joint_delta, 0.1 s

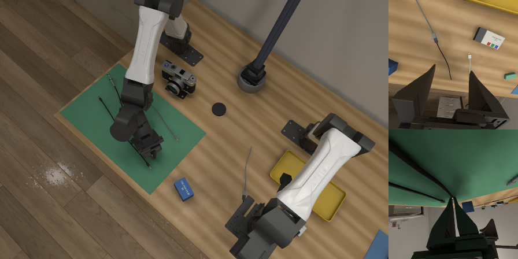R joints 22 25 105 19 59 -38, 453 -69 14, 22 64 -73, -94 34 2, 6. L joints 1 28 72 83 91 1, 399 297 108, -6 2 -100, 0 100 2, 75. Camera 612 180 911, -33 -21 -92, -65 76 5

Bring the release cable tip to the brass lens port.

R500500500501500499494 L501499502498499499500
